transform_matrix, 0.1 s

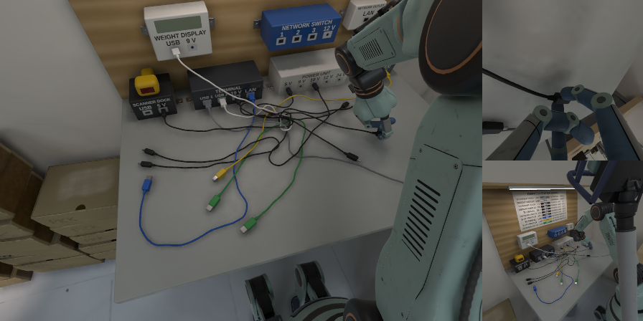R 363 -286 886, -29 -48 -82, -43 -71 57, 18, tips 0 29 102, 12 -1 144, -11 -2 143. Base. Head -15 56. Camera 55 192 1371, 54 -14 -83, -26 -97 0
matrix: 0.856 -0.427 -0.291 0.363 -0.517 -0.706 -0.485 -0.286 0.001 0.565 -0.825 0.886; gripper: 0.018; thumb: 0.000 0.029 0.102; index: 0.012 -0.001 0.144; middle: -0.011 -0.002 0.143
base: 0.000 0.000 0.000
head: -0.259 0.976

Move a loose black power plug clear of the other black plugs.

matrix: 0.850 -0.437 -0.295 0.360 -0.527 -0.704 -0.475 -0.285 0.000 0.559 -0.829 0.869; gripper: 0.004; index: -0.008 -0.003 0.133; middle: 0.009 -0.002 0.133
